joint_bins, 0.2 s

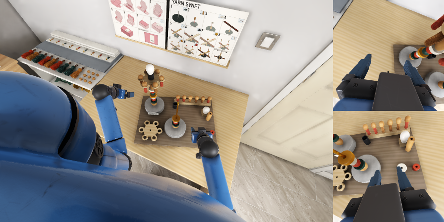R joints -33 -9 111 -7 -57 10, 472 15 133, 64 30 -71, 42 -91 0, 46. L joints 44 3 115 20 -83 -29, 476 487 213, 63 12 -77, 19 -98 0, 94. Torso joints 743. Base. Camera 93 30 874, 48 23 -85, 43 -90 0

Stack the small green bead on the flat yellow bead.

139 119 122 129 142 128 126 128 128 128 128 128 128 255 128 128 128 128
